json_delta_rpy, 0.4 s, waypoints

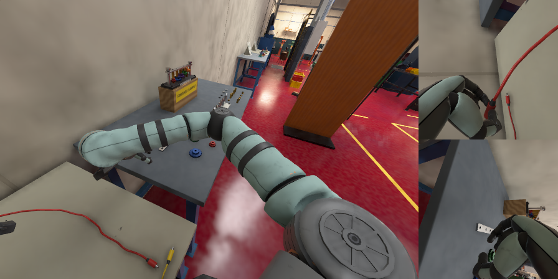R 546 -135 142, -14 -56 -82, 97 -24 0, 12, tips 14 22 90, 15 57 92, 5 36 62. L 574 281 116, 8 57 -82, -99 14 0, 3, tips 15 -27 91, 15 -48 92, 5 -38 53. Base. Head -38 31. Camera 159 -54 533, 58 -52 -63, -60 -79 11

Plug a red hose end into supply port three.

{"right": {"position": {"x": -0.4, "y": -1.8, "z": 0.3}, "thumb": {"thumb_x": -0.3, "thumb_y": 0.7, "thumb_z": 0.1}, "index": {"index_x": 0.0, "index_y": 0.0, "index_z": -0.1}, "middle": {"middle_x": 0.5, "middle_y": -0.2, "middle_z": -0.5}}, "left": {"position": {"x": 0.2, "y": -2.5, "z": 0.1}, "grip": 0.00, "thumb": {"thumb_x": 0.4, "thumb_y": -4.1, "thumb_z": -1.5}, "index": {"index_x": 0.5, "index_y": 4.1, "index_z": -2.2}, "middle": {"middle_x": 0.0, "middle_y": 0.0, "middle_z": 0.8}}, "base": {"forward": 0.0, "left": -0.1, "turn_left": 0.0}}
